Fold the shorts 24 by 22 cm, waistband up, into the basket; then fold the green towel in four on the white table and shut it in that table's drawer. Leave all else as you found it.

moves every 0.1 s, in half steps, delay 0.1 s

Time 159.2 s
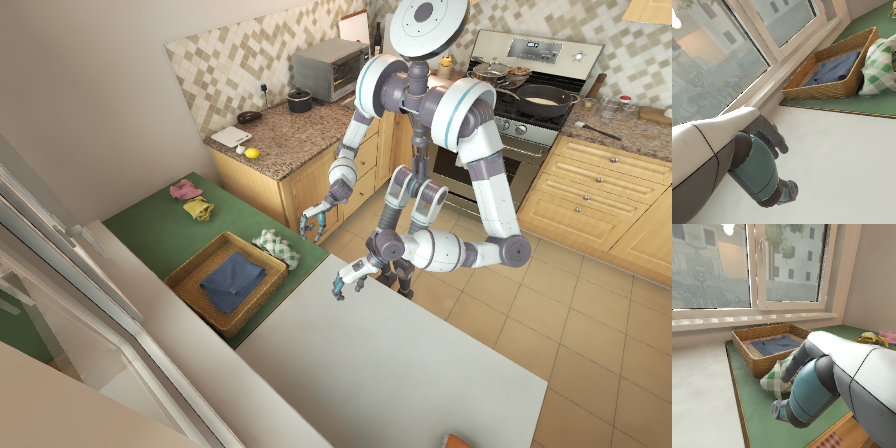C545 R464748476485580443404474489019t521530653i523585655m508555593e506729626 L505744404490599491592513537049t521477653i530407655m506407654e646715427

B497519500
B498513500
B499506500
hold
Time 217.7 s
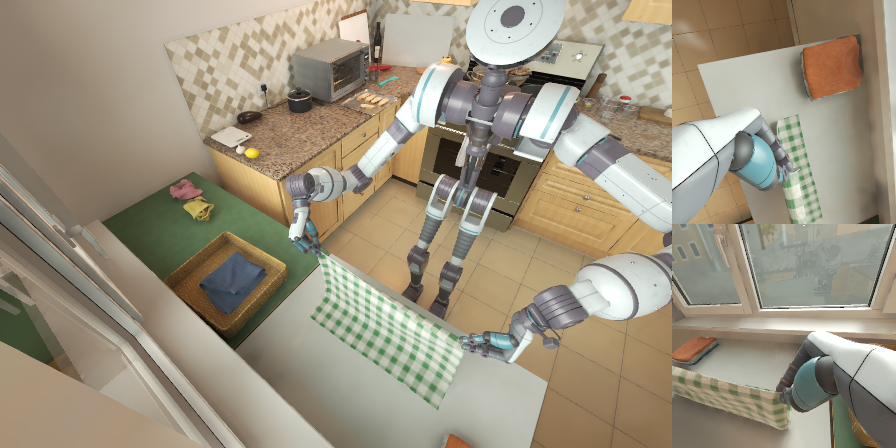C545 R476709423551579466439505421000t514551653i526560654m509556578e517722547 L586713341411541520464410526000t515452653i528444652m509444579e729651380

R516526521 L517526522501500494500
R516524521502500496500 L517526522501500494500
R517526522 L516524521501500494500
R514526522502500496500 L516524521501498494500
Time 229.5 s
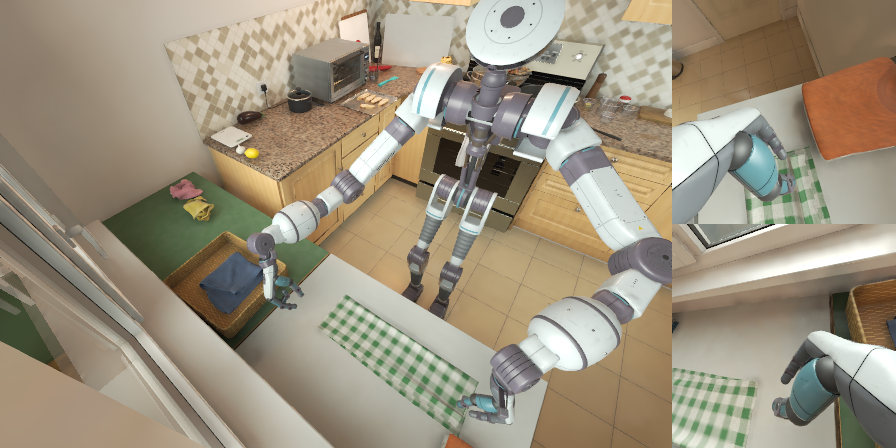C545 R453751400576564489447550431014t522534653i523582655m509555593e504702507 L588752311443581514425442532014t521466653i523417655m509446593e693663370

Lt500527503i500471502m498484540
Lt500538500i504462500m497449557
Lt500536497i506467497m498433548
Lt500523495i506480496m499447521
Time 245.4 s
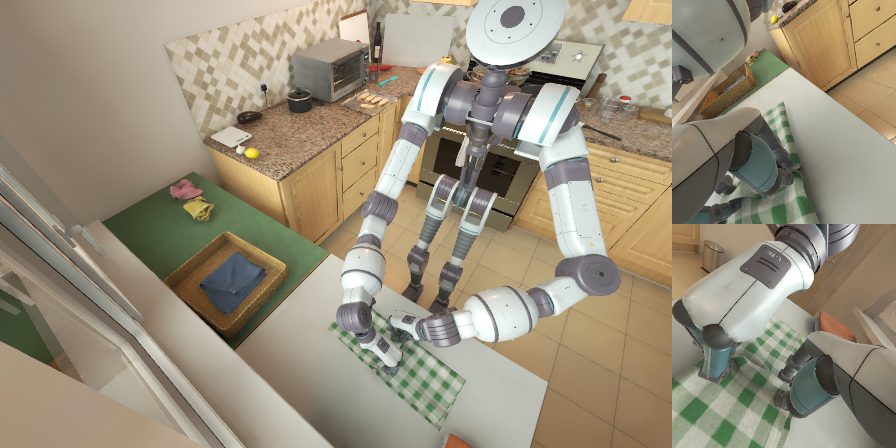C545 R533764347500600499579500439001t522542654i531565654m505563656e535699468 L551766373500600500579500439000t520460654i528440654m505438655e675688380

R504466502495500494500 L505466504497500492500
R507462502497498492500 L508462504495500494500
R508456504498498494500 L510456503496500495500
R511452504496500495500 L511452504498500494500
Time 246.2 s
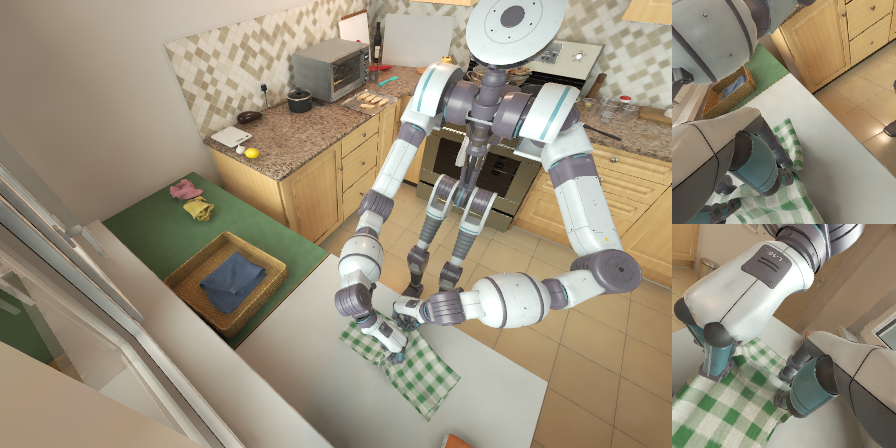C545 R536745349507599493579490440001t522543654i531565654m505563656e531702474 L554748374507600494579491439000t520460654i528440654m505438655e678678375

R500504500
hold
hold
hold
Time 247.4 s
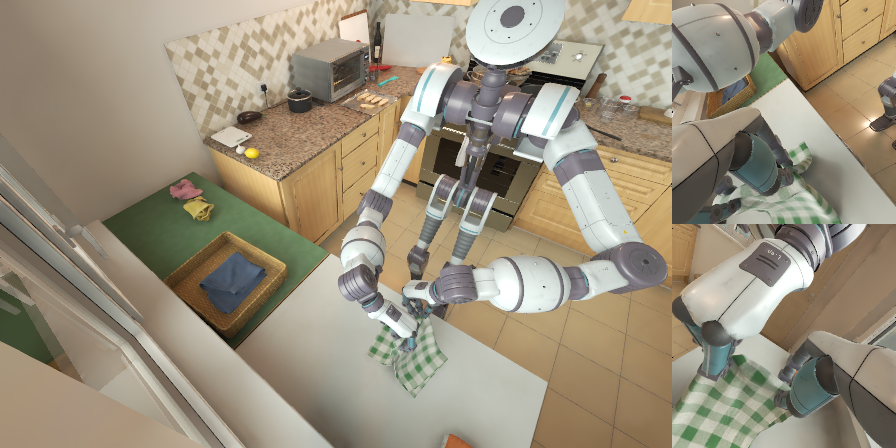C545 R543723349515598488578480440001t522543654i531565654m505564656e531702474 L561725374515598488578481440000t520460654i528440654m505438655e682666370

R522448498495500494500e486490501 L523448500497500492500
R520450497497500492500e474482502 L523452500498500494500
R519452498497500492500e480484500 L522452498496500495500
R520456497495500494500e483486501 L522456498495498494500
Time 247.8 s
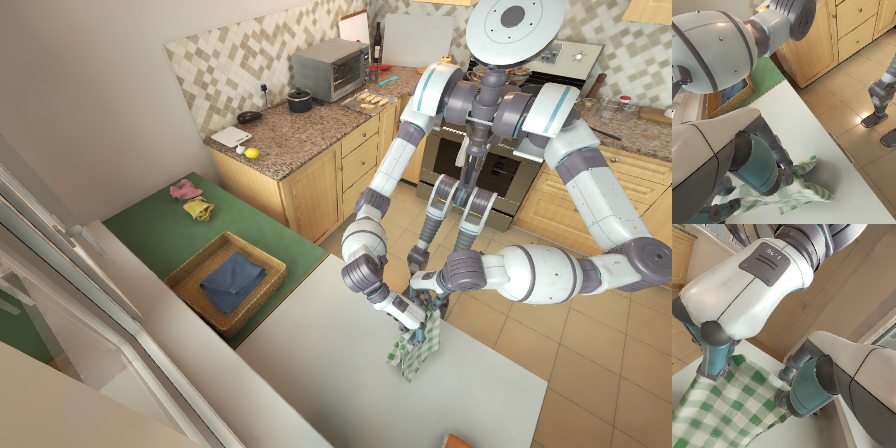C545 R548711349520597485577475441001t522543654i531565654m505564656e528700474 L566713374520597485577475441000t520460654i528440654m505438655e684660368

R522456496495500494500e478482502 L523456497497498492500
R522458496495500494500e483484498 L523458497498500494500
R522460496495500494500e496494495 L524462499496500495500
R522462496496500495500e502498493 L523462497496500495500
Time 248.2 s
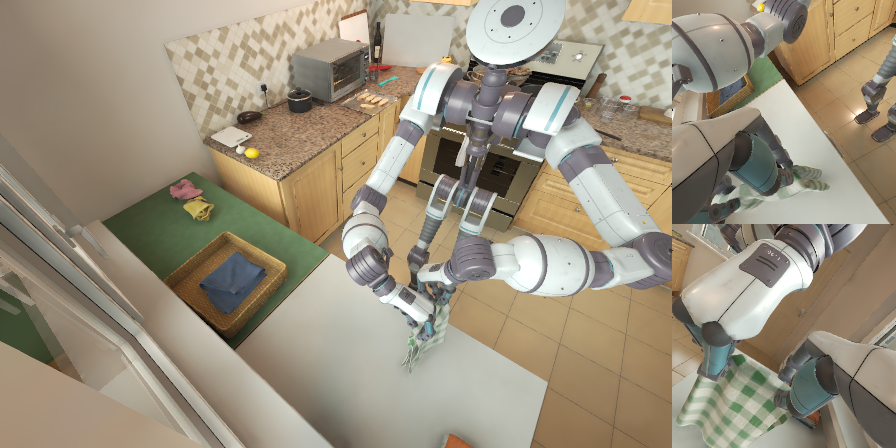C545 R553702348524595482576470442001t522543654i531565654m505564656e524697474 L571704373523596482576471442000t520460654i528440654m505438655e687655367

R524464494496500495500e492490496 L525464496497500492500
R521468494496500495500e482482499 L523470497498500494500
R512482496e484488502 L512482499498500497500
R503494498498500497500e494496502 L503494500
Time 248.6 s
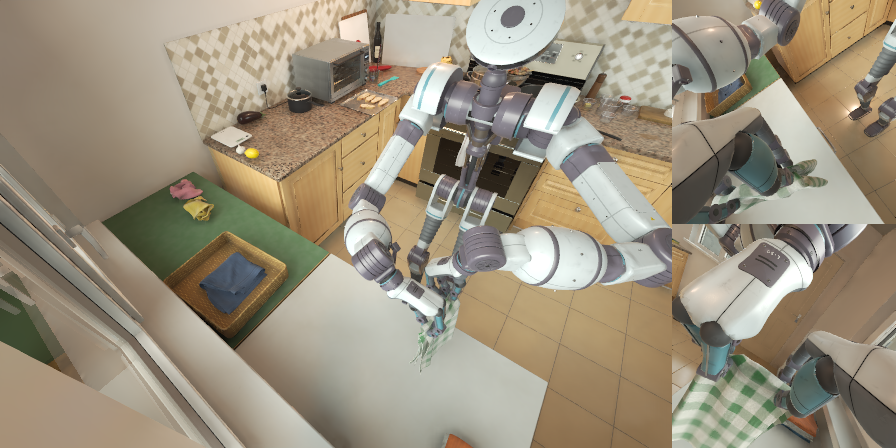C545 R558695347526594479575467443001t522543654i531565654m505564656e523695474 L576697372527594480575467442000t520460654i528440654m505438655e689651366

hold
L500500500
R497500500500500500500
hold
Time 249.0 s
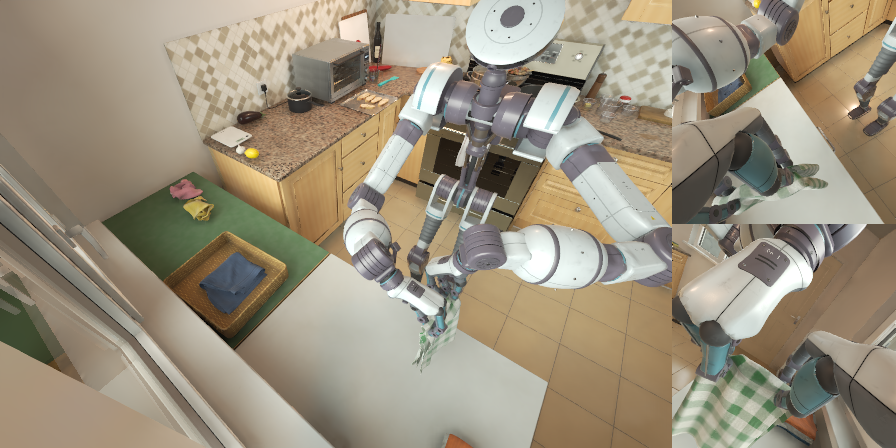C545 R558694347527594479574465443001t522543654i531565654m505564656e522694474 L576697372527594479574466443000t520460654i528440654m505438655e689650366

hold
hold
hold
R499502498
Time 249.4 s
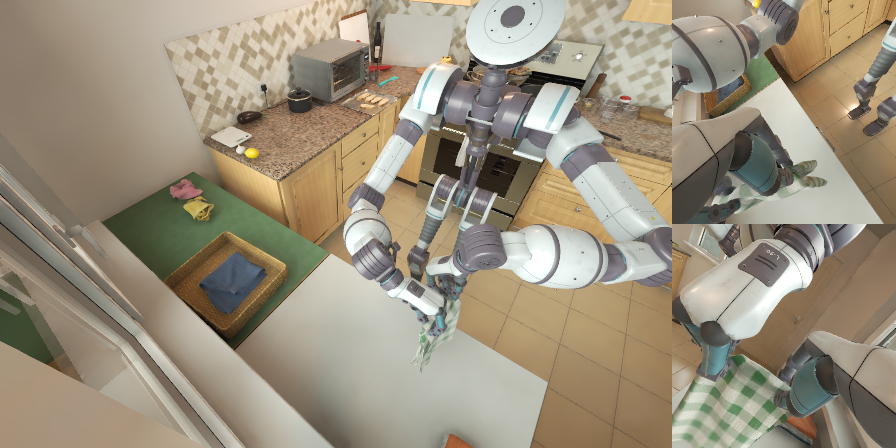C545 R558694347527594479574465443001t522543654i531565654m505564656e522694474 L576697373527594479574466443000t520460654i528440654m505438655e689650366

hold
hold
hold
hold
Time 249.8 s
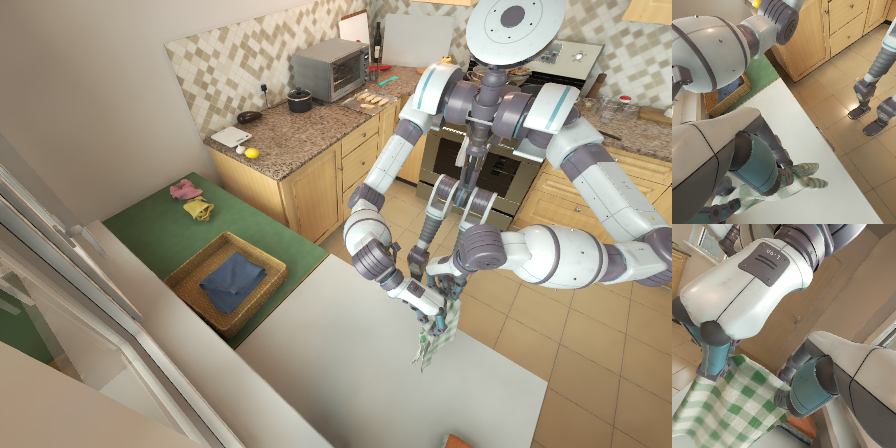C545 R559695347527594479574465443001t522543654i531565654m505564656e522694474 L576697373527594479574466443000t520460654i528440654m505438655e689650366

hold
hold
hold
hold
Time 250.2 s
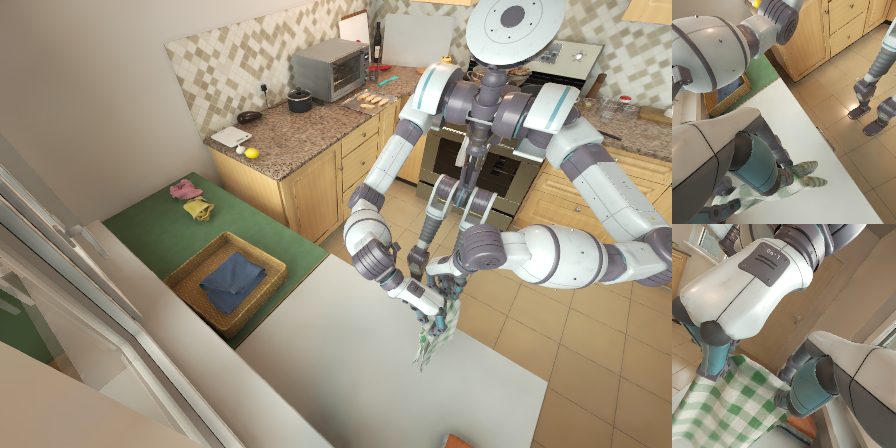C545 R558695347527594479574465443001t522543654i531565654m505564656e522694474 L576697373527594479574466443000t520460654i528440654m505438655e689650366

hold
hold
hold
hold
hold
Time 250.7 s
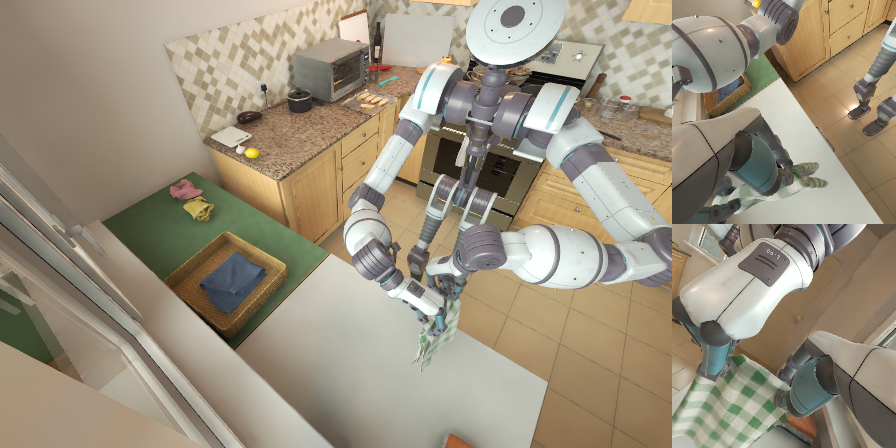C545 R558695347527594479574465443001t522543654i531565654m505564656e522694474 L576697373527594479574466443000t520460654i528440654m505438655e689650366

hold
hold
hold
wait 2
R519502492 L524504494
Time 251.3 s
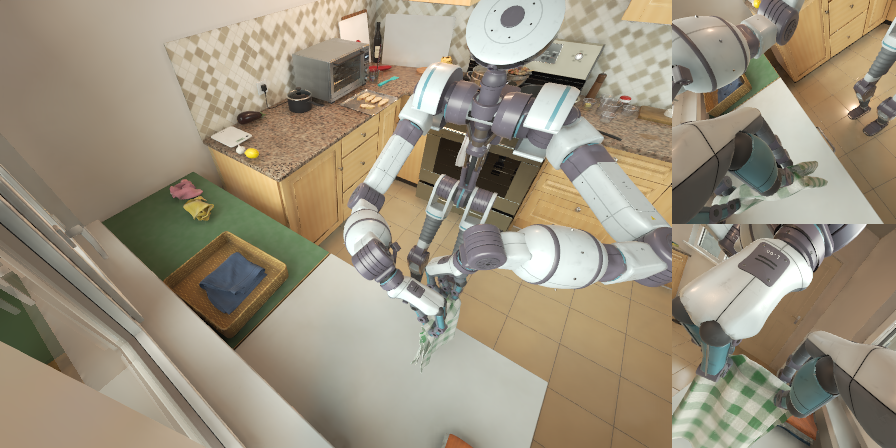C545 R559695347527594479574465443001t522543654i531565654m505564656e522694474 L576697373527594479574466443000t520460654i528440654m505438655e689650366

R541506488 L544506488
R553508487 L554508488
R551510488 L551510491
R539512492 L542514492
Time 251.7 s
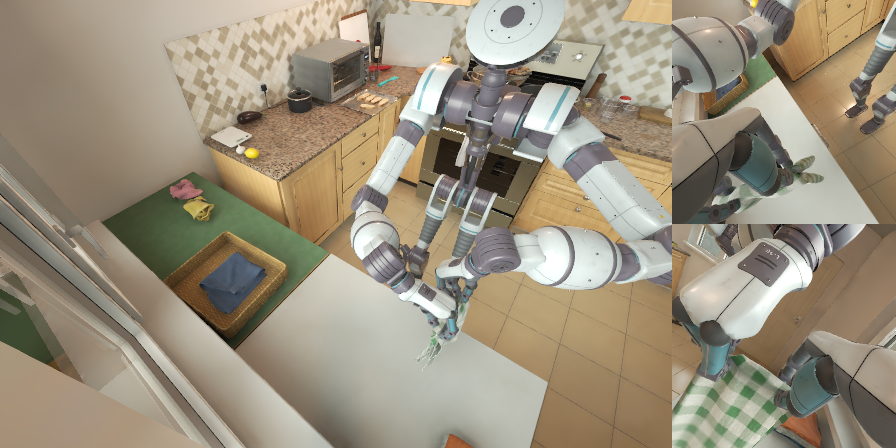C545 R567696345527594479574465443001t522543654i531565654m505564656e525695472 L585698371527594479574466443000t520460654i528440654m505438655e696650367

R529516495 L532516495
R522516498 L521516501
R516518501 L515516503
R508520504 L509518505
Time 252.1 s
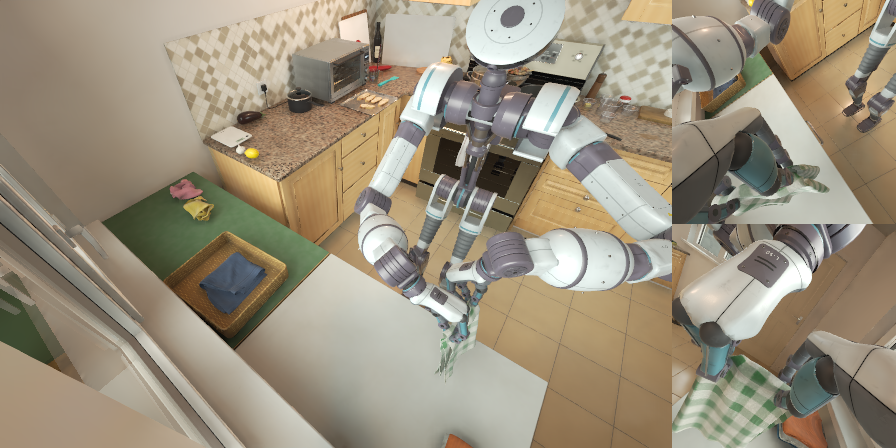C545 R573699344527594479574465443001t522543654i531565654m505564656e528697471 L591701370527594479574466443000t520460654i528440654m505438655e704650369

R503522508 L505522509
R499526508 L500526510
R496530508 L497528510
R495532509 L496530511
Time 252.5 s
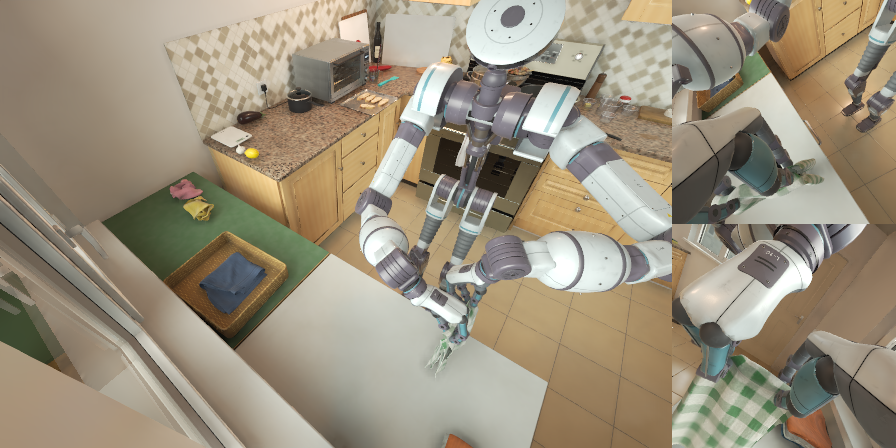C545 R574703346527594479574465443001t522543654i531565654m505564656e529700474 L592706371527594479574466443000t520460654i528440654m505438655e705651370

R493532511 L494530512
R490530513 L490530513
R484530515 L485530517499500498500
R476530518499500498500 L478528520
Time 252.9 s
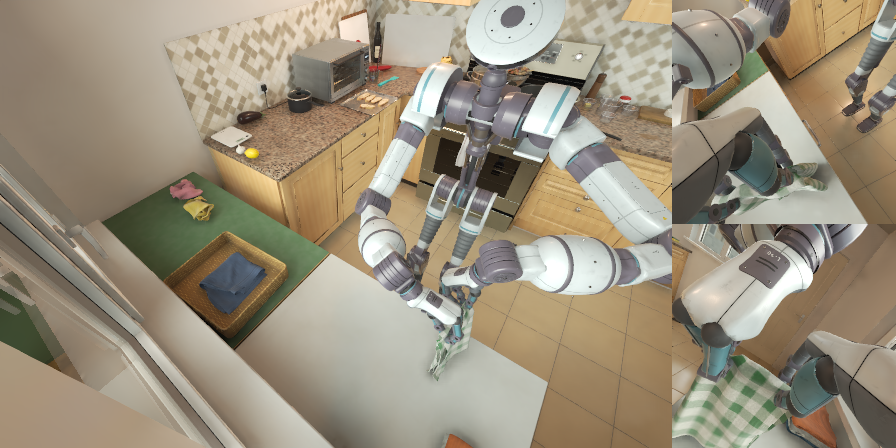C545 R573709348527594479574465443001t522543654i531565654m505564656e529703477 L591711373527594479574466443000t520460654i528440654m505438655e704654371

R470530521 L472528522e474510495
R467532523 L467530526
R466532524 L464530525499500498500
R466530524499500498500 L467530526
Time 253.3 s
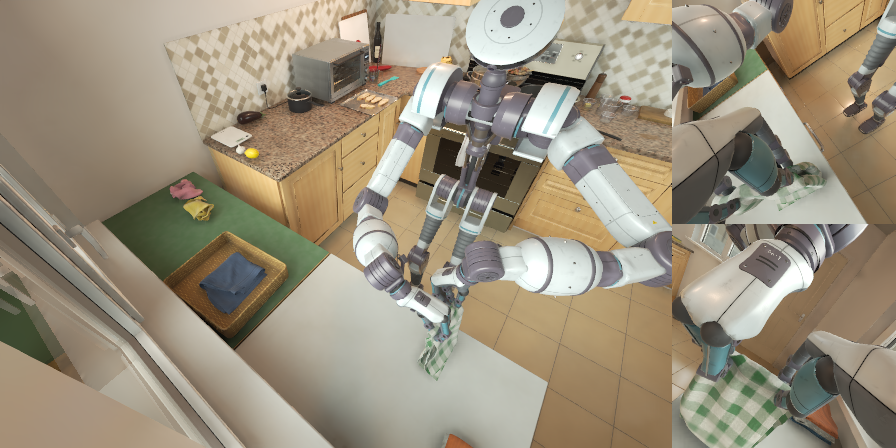C545 R566716353528593478574465443001t522543654i531565654m505564656e527707483 L584718379528594479574465443000t520460654i528440654m505438655e699657370

R466532524 L467530526
R466534524 L467532526
R467534523499500498500 L467534526499500498500
R467534523 L468534525
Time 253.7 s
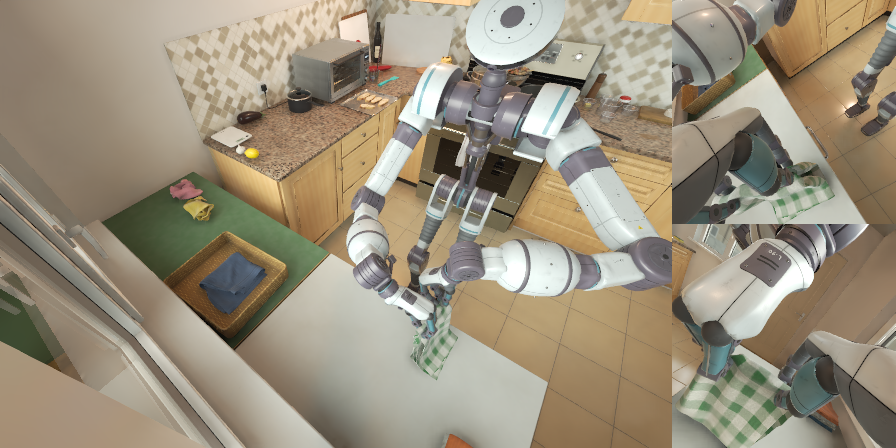C545 R560722357529593478574464443001t522543654i531565654m505564656e525710489 L578724383529593479574464443000t520460654i528440654m505438655e691662370

R466536524 L467534526
R468534525 L465536527
R468536525499500498500 L467536526497500500500
R467538526 L467536526
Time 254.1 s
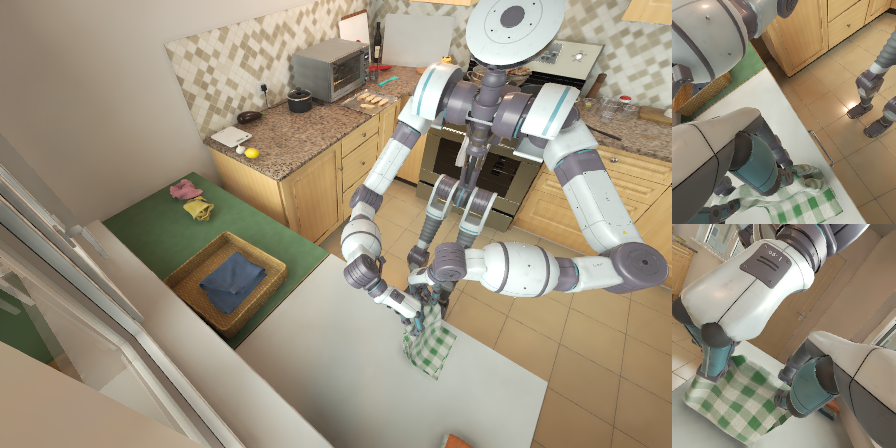C545 R553730363530593477573462443001t522543654i531565654m505564656e523713495 L571732389530593478573463443000t520460654i528440654m505438655e683667370

R467538526 L468536527
R468538525 L468538527500500500500e464518505
R467536523499500498500 L467538526
R467536523 L466536524499500498500
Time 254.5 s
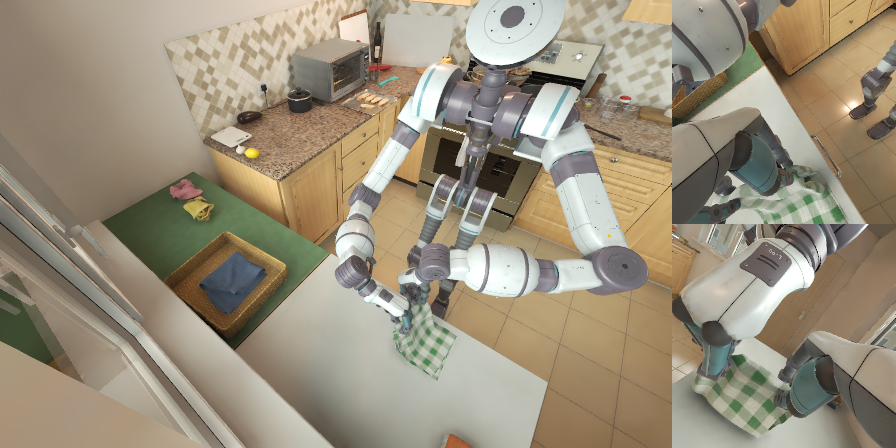C545 R546738368530592476573462444001t522543654i531565654m505564656e522715501 L564740394531592477573462443000t520460654i528440654m505438655e675671371

R468538525 L467538526
R468538525499500498500 L467538526
R468540525 L468540525497498500500
R470540523499500498500 L470542526
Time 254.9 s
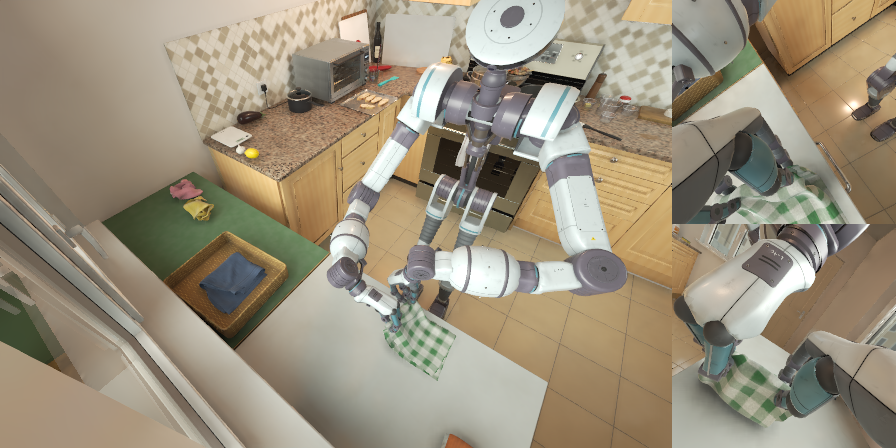C545 R539746374531592475573460444001t522543654i531565654m505564656e522717507 L557748399532592477573461444000t520460654i528440654m505438655e667676374

R470538523 L468540525
R472538522 L468538525499500498500
R470536521499500498500 L468536525
R472534522 L470534523
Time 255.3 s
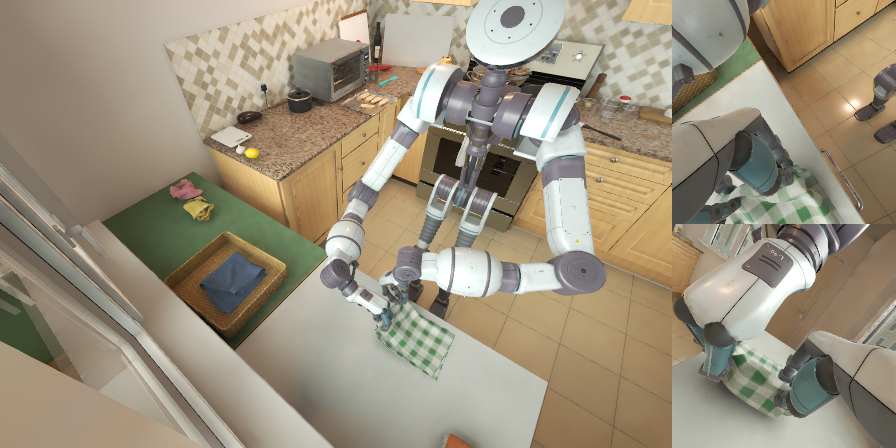C545 R533754378532591475572459444001t522543654i531565654m505564656e521719511 L551756404533591476572459445000t520460654i528440654m505438655e659681377

R473532521 L473534521
R475530520 L475532520e471510512
R476530518499500498500 L475530520497502500500e470510513
R475528517 L475526520e471512515
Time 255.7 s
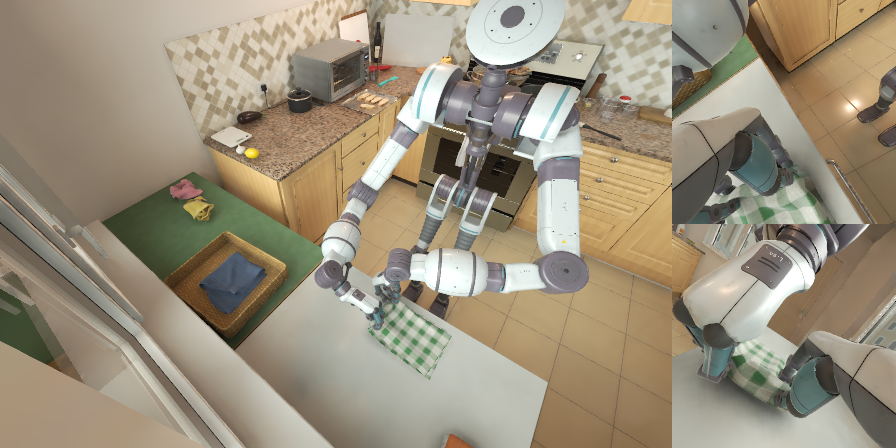C545 R527761383533591474572458445001t522543654i531565654m505564656e521719514 L545763408534591475572458445000t520460654i528440654m505438655e652685380

R478528517 L478526520
R487516510 L486516511500500500500
R497504502
hold
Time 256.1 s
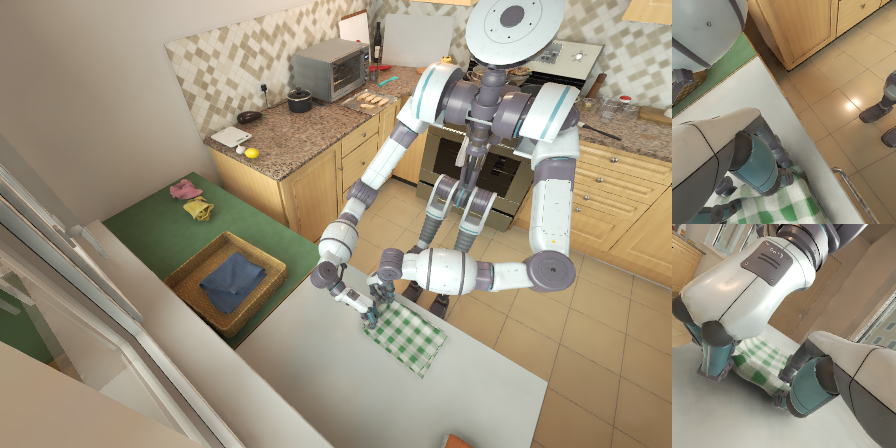C545 R523766385534590474572457445001t522543654i531565654m505564656e521719515 L541768411534591475572457445000t520460654i528440654m505438655e647687383

hold
hold
hold
hold
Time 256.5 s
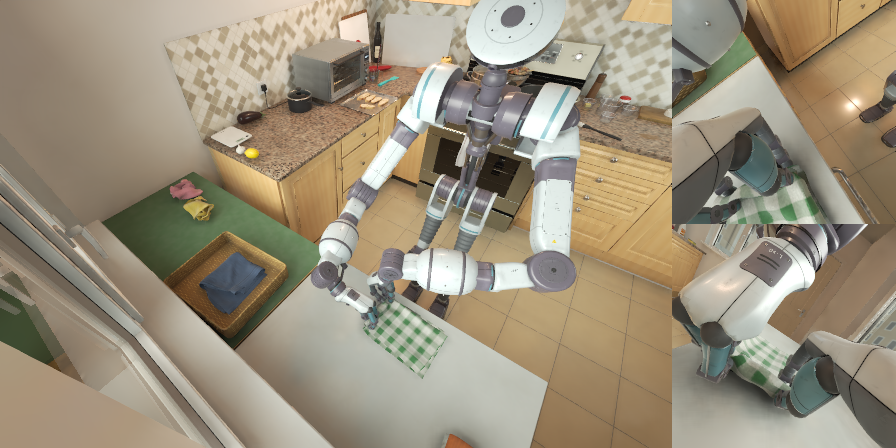C545 R523765385533591474572458445001t522543654i531565654m505564656e521719515 L541767411534591475572458445000t520460654i528440654m505438655e647687383

R499500498 L499498498
hold
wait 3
Rt502528490i498486494m501490494 Lt504471490i500515493m501507496
R498498501t501510496i498501499m501505498 Lt503488496i501495501m500492499
